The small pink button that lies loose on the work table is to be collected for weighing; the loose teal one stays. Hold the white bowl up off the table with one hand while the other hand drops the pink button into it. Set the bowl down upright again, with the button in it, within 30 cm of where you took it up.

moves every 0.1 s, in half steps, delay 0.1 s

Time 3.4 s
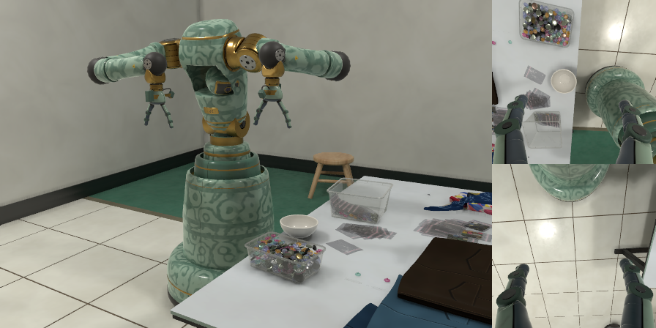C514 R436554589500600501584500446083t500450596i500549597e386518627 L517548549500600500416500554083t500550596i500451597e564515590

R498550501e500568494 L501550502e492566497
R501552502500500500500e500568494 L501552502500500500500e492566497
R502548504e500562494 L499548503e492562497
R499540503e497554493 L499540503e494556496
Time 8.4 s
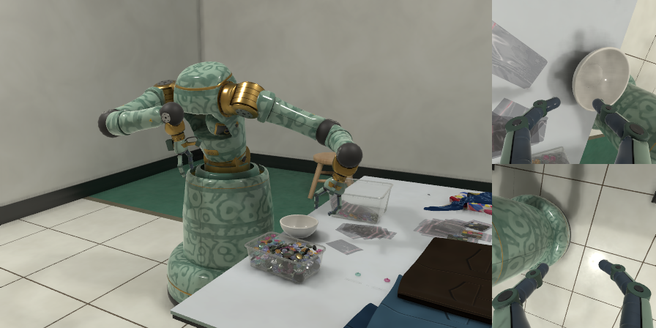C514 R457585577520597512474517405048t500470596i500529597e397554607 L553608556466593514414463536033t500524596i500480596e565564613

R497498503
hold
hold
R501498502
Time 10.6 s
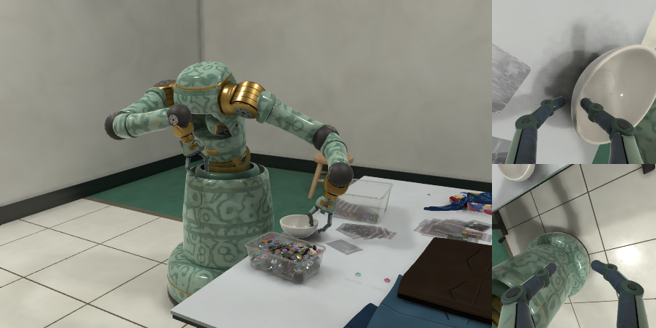C514 R467585573530595507429527435032t500478597i500521597e403555604 L548622558466593514414463536011t500510597i500488597e563569614

Lt500494499
Lt500493496i500513494
Lt500480486i500532477
Lt500471474i500540457
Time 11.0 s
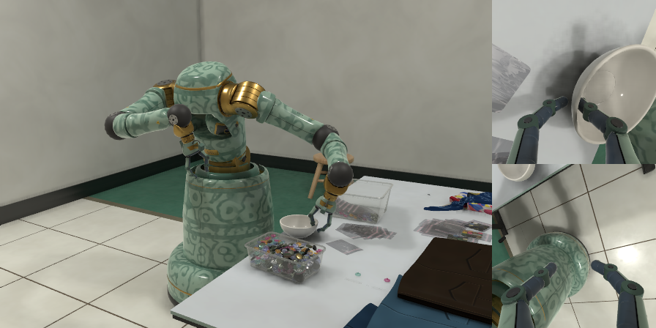C514 R467585573530595507429527435032t500478597i500521597e403555604 L548622558466593514414463536005t500506596i500490597e563569614

Lt500469469i500538453
Li500534457
Lt500471471i500534458
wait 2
R509500496502516499500t500504499i500495499 L499484503
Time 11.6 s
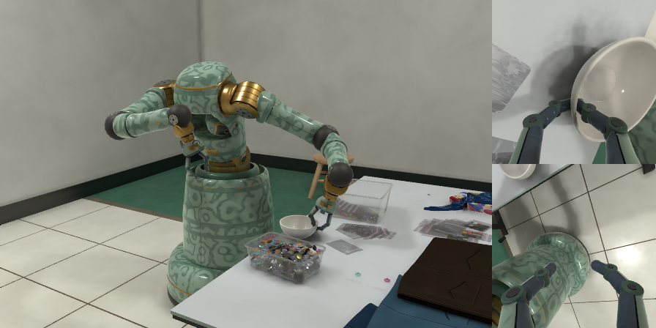C514 R467585573530595507429527435032t500478597i500521597e403555604 L548622558466593514414463536000t500504595i500496594e563569614

R520502492506532498500t500509498i500487497 L498468501
R524502490507538497500t500504499i500494499 L496450502
R522502491507538497500t500498501i500502501 L494438500501500502500
R522504491506538498500t500496501 L487438501t500473473i500534456
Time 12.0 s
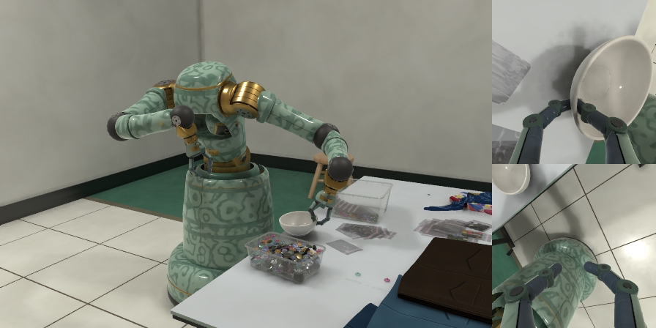C514 R471586570532595504417530453018t500484595i500513595e406557603 L548615558466593514414463536000t500503594i500496595e564567615

R522504491505536496500i500505501 L484448502
R513502495503522497500 L488468503
hold
hold
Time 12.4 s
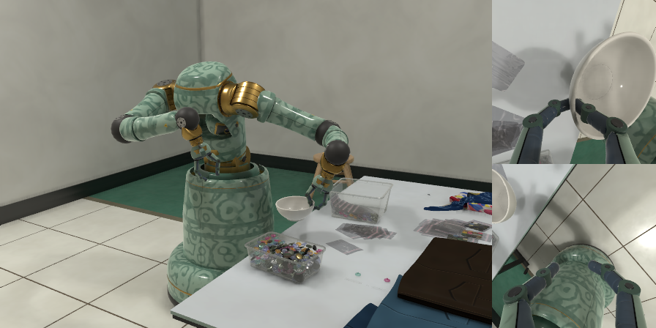C514 R475586569535594500410534472027t500481596i500519597e408558603 L545607558466593514414463535000t500503594i500496595e565565615

Lt500473475i500534455
R501498502500504500500 L496496502
R508502499502516499500 L478494500
R517506495506530498500 L455490501
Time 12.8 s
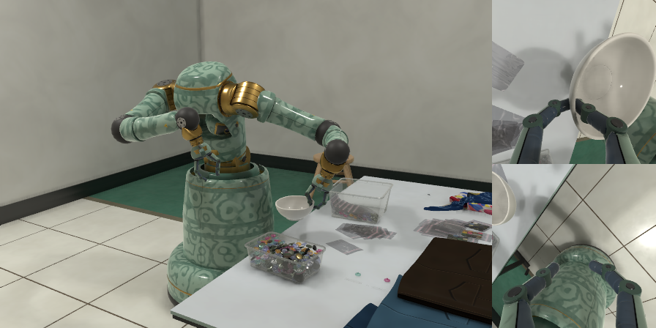C514 R475586569535594500410534473028t500481596i500519597e408558603 L545607558466593514414463535000t500503594i500496595e565565615

R519510492507536497500 L434488501
R517510493507538497500 L416488502
R514510497506538498500 L408490501
R510508498506538498500 L406492502
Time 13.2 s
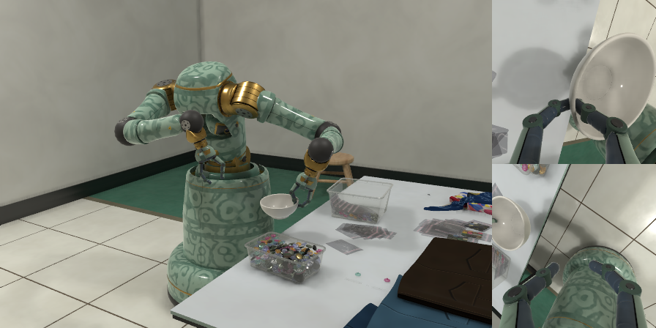C514 R478589567536593496407536497028t500481596i500519597e411560603 L532605558466593514414463535000t500503594i500496595e564566613

R506508500506538498500 L419494503e497492460
R503506501506536498500 L434496503i500534454
R501502502504522498500 L449496501
R501498502501508497500 L461496501
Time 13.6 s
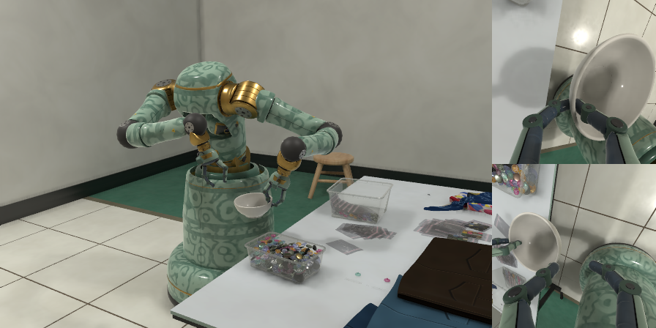C514 R480591566535593490411537527028t500481596i500519597e412562603 L513604558466593514414463536000t500503594i500496595e563565604

L479498502
R499498503500500500500 L493498503
Lt500474476i500534453
hold
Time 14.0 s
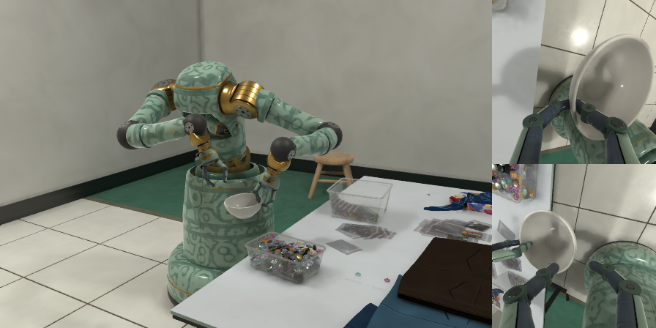C514 R480591566536593489412537528028t500481596i500519597e412563603 L509604558466593514414463535000t500503594i500496595e563565602

R500500500t500501500i500498500
R500510496501496497500i500499500e502500499
R503524490504492494500i500498500
R507538491506490493500i500499500
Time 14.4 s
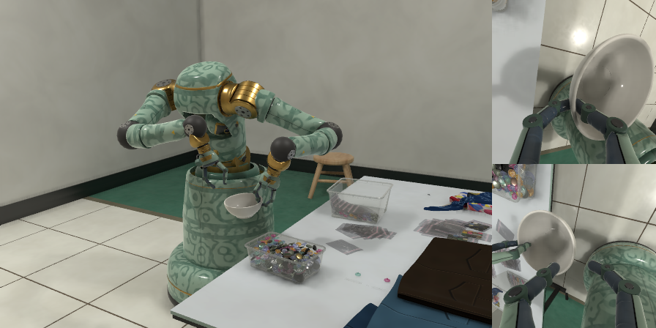C514 R480593565538592492412539526026t500481596i500518597e413563603 L509604558466593514414463535000t500503594i500496595e563565602

R514546492506490493500i500498500
R515542494504490494500t500505499i500492498
R514532498504492494500t500501500i500499500
R512524502t500505499i500492498
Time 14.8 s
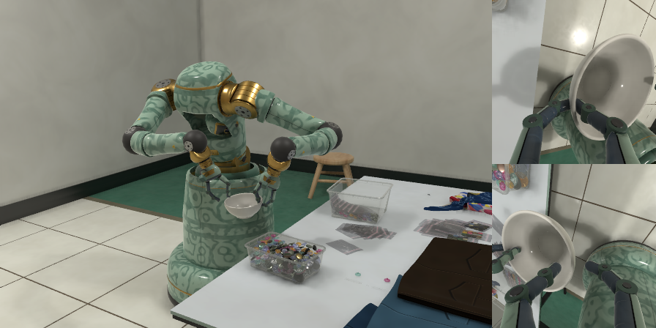C514 R483602563542591498412542522018t500484596i500513596e417568604 L509604558466593514414463535000t500503594i500496595e563565602

R510518503502498499500t500499500i500501500
R507514501t500500501i500502501 Lt500474477i500534452
R504510500t500499501
hold
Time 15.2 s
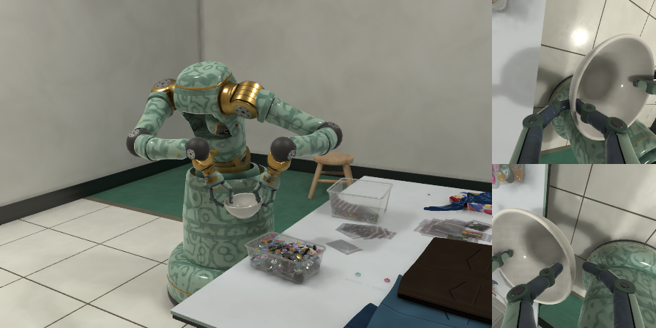C514 R485606563542591500412542521019t500484597i500514597e419569605 L509604558466593514414463535000t500503594i500496595e563565602

R501500502i500501500
Rt500506500i500494500
R499498503i500494500
Rt500506500
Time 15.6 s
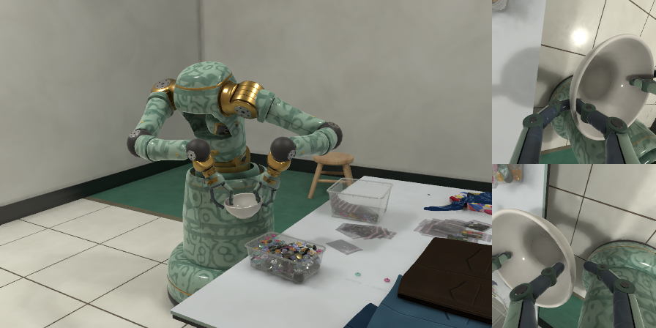C514 R485606563542591500412542521015t500487597i500513597e419569605 L509604558466593514414463535000t500503594i500496595e563565602

Rt500506500i500494500 Li500533451
Rt500506500i500494500
Rt500506500i500499500
Rt500514492i500478487
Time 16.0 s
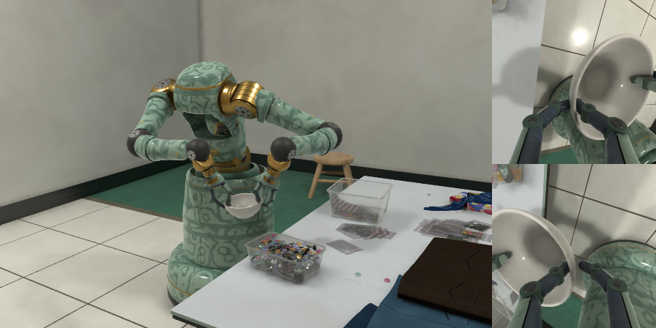C514 R485606563542591500412542521006t500493597i500509598e419569605 L509604558466593514414463535000t500503594i500496595e563565602

Rt500525479i500464466
Rt500531467i500462448
Ri500463451
Rt500530469
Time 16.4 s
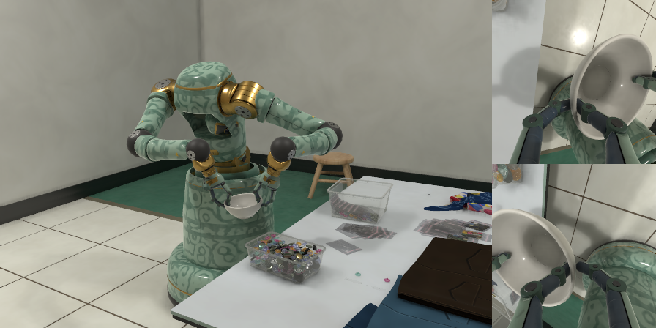C514 R485606563542591500412541521001t500495596i500507596e419569605 L509604558466593514414463535000t500504595i500496594e563565602

Ri500463452
Rt500529471i500466458
Lt500478485i500531465
Lt500492496i500515491
Lt500501500i500499500
Lt500503499i500497500
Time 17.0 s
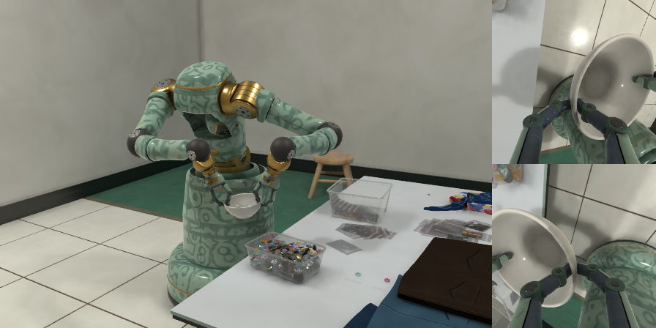C514 R485606563542591500412541521000t500496595i500504594e419569605 L509604558465593514414463535000t500505595i500496595e563565602

Lt500504500i500495500
Lt500508500i500491501
Lt500507501i500488502
Li500486502
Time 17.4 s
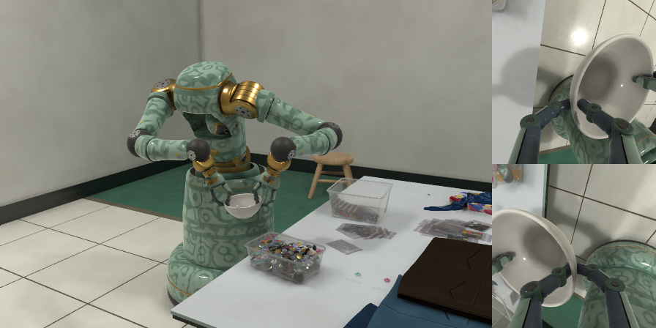C514 R485606563542591500412542521000t500496595i500503594e419569605 L509604558465593514414463535005t500510595i500494595e563565602

Rt500529470i500466459 Li500485502
Li500486502
L501496502t500504501i500496501
L506484500i500501500
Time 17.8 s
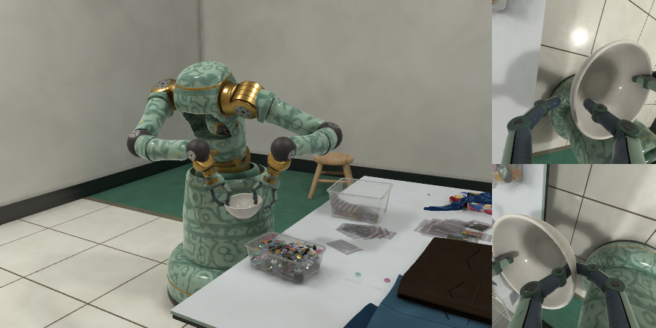C514 R485606563542591500411541521000t500496595i500503594e419569605 L509604558465593514414463535024t500514596i500479597e563565602

L514470497t500506500i500501500
L525456492
L537448485t500505500i500496500
L550450480
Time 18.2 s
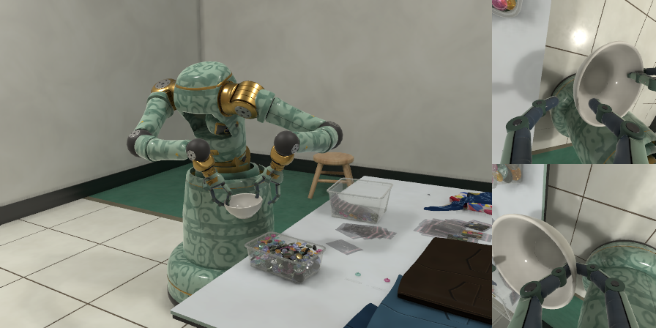C514 R485606563542591500411541521000t500496595i500503594e419569605 L513597556465593514414463535030t500521596i500480597e564564603

L556458479t500505500i500494500
L551470482t500504500
L542482485
L525490492
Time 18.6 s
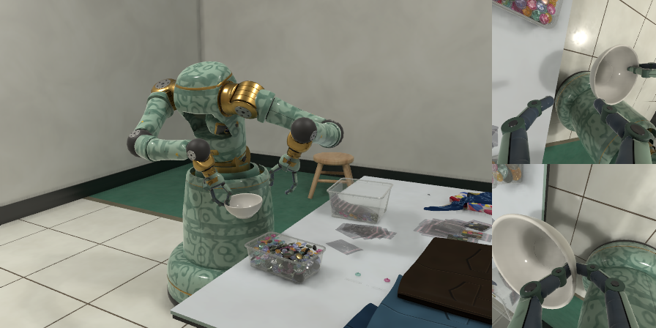C514 R485606563542591500411541521000t500496595i500503594e419569605 L523590552465593514414462535039t500525596i500475597e564563603

Ri500465460
hold
hold
Lt500502500i500499500
Lt500507501i500493501
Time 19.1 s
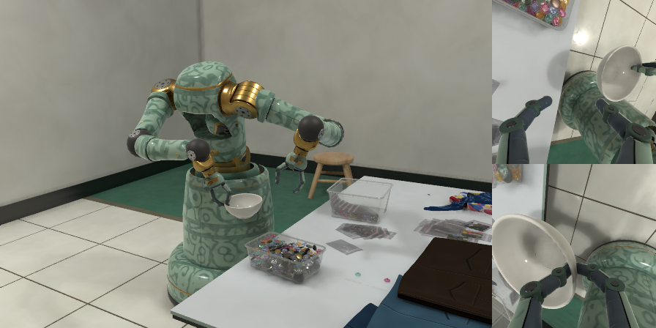C514 R485606563542591500411541521000t500496595i500504594e419569605 L526589551465593514414463535042t500527597i500474597e564563603

Lt500515502i500485502
Lt500519500i500480500
Lt500516499i500483499
Lt500509498i500490498
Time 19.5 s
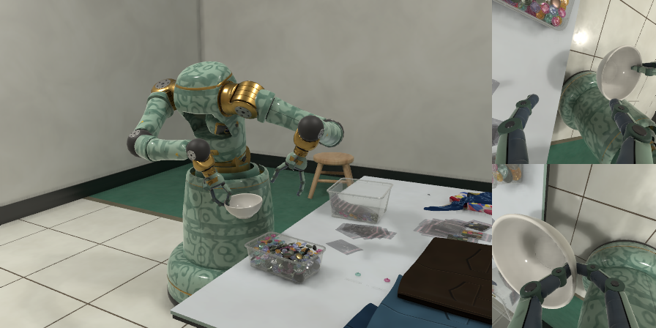C514 R485606563542591500411541521000t500496595i500504594e419569605 L526589551465593514414463535081t500546597i500455598e564563603

hold
hold
hold
L517498493490490496500t500497501i500505501
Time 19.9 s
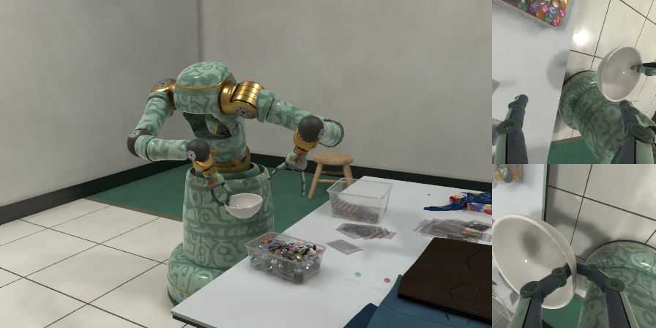C514 R485606563542591500411541521000t500496595i500504594e419569605 L526589551465593514414463535083t500550596i500451597e564563603

L536496481481478490500t500487503i500519504
L553496470476474488500t500495500i500504500
Rt500529469i500465461 L562500462476474488500t500497501i500504501
L568506455478474489500t500485501i500524499
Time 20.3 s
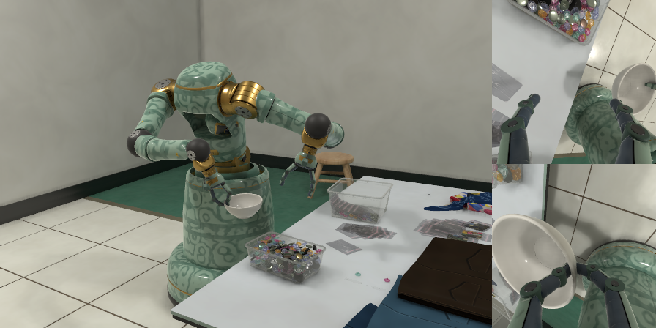C514 R485606563542591500411541521000t500496595i500504594e419569605 L535589546471596497408473527070t500542598i500461599e564564606

L567510451478474489500t500499498i500499498
L565514448476474488500t500502497
L562518445476476488500t500504493i500491492
L559522444476476488500t500498494i500498493e498496486
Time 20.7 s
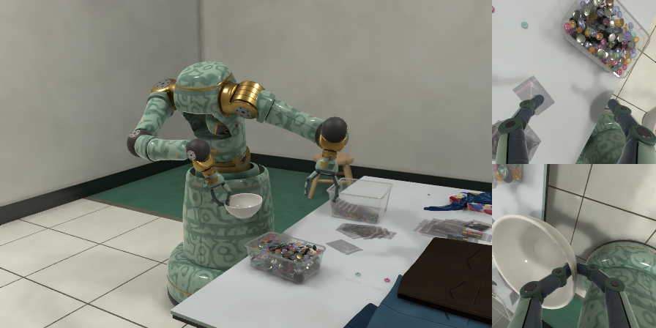C514 R485606563542591500411541521000t500496595i500504594e419569605 L551593533482595474402484510066t500539596i500463597e563566606

L555524443478474487500t500496494i500502494
L553528444478474487500t500497496i500503494
L550532443476474488500i500504495
L548536442476474488500t500497497i500505496
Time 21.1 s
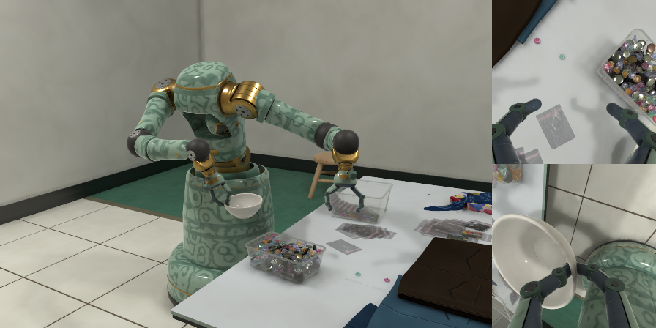C514 R485606563542591500411541521000t500496595i500504594e419569605 L563599520497590457400493493056t500535589i500467589e562566602

L546538443476474488500t500497497i500505496
L544542443476474488500t500497497i500504497
L540546445477474490500t500492497i500504498
L537546448478474487500t500494498i500504499
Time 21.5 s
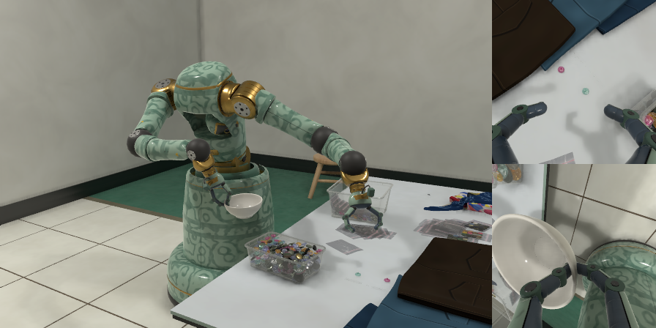C514 R485606563542591500411541521000t500496595i500504594e419569605 L573609507514581443403498475046t500530586i500473585e559568594

L531544455478474487500t500496501i500510497
L522538465476474488500t500496500i500504500
L515532474476474488500t500493498i500507498
L510524481477474490500t500485493i500515493
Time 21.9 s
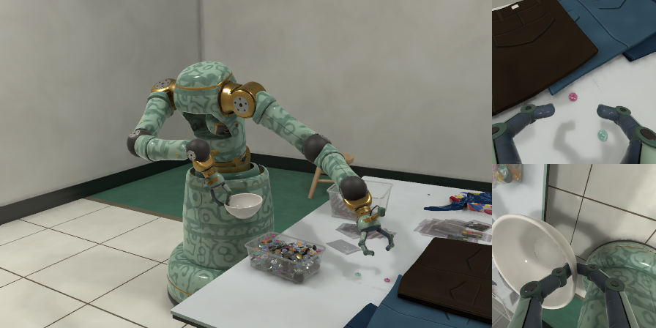C514 R485606563542591500411541521000t500496595i500504594e419569605 L579617498532568435410501456032t500523585i500480584e551574587

L506518487478478489500t500498499i500502501
L502510495486486493500t500501501
Lt500502501i500502501
Lt500501501i500497501
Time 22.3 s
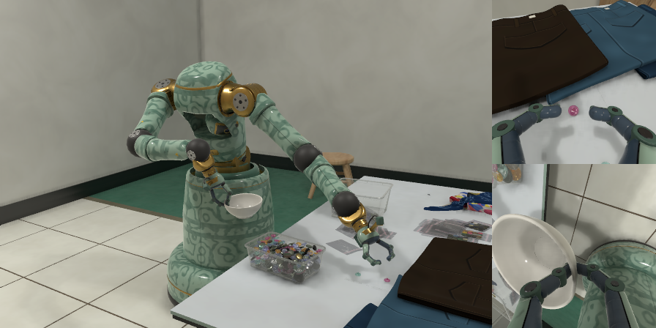C514 R485606563542591500411541521000t500496595i500504594e419569605 L580620496542560432415500447024t500518584i500484584e546578585

hold
hold
Li500498501
L499494503
hold
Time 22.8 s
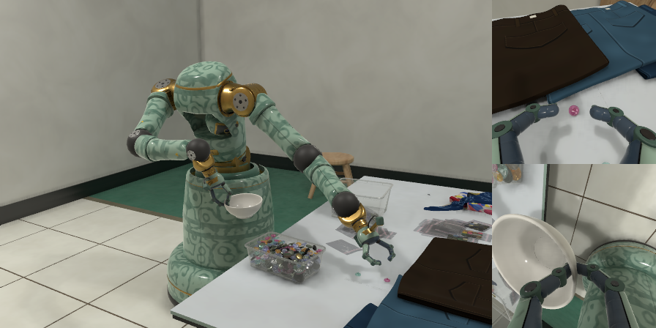C514 R485606563542591500411541521000t500496595i500504594e419569605 L580620496543560432415500447026t500519584i500482585e546579585

hold
L500496504
hold
hold
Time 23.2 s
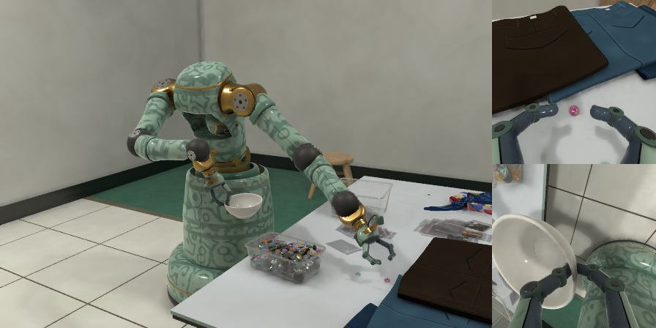C514 R485606563542591500411541521000t500496595i500504594e419569605 L580620496543560432415500447026t500519584i500482585e546579585

L501508497
Rt500529468i500465462 L505520491
L504526490497500499500
L503528492
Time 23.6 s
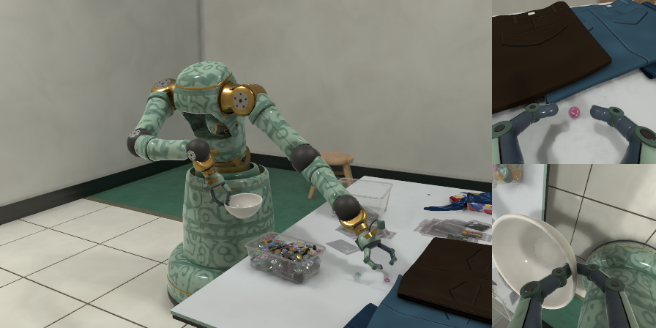C514 R485606563542591500411541521000t500496594i500504594e419569605 L581623494543560432415500447026t500519584i500482585e544578582

L501524497
L499518503
L497514503
L497510503
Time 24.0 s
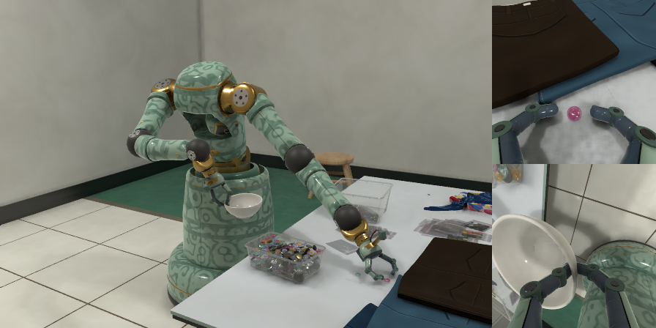C514 R485606563542591500411541521000t500496594i500504594e419569605 L581629493543559432415500447026t500519584i500482585e539577576

L497506503499500498500
L498502505
hold
hold
